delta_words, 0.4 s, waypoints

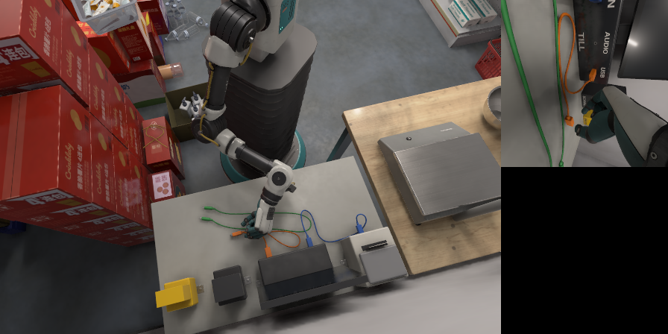R -39 947 151, -76 62 -20, 26 0 -96, 13, tips 15 27 125, 15 67 125, 7 43 74, -10 40 66, -21 39 59. Base. Camera 1844, -2 93 37, 100 3 0

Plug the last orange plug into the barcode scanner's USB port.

R left 16 down 25 near 5 open 1t500500500i499500500m500500500r500500500l500500500 B500500500
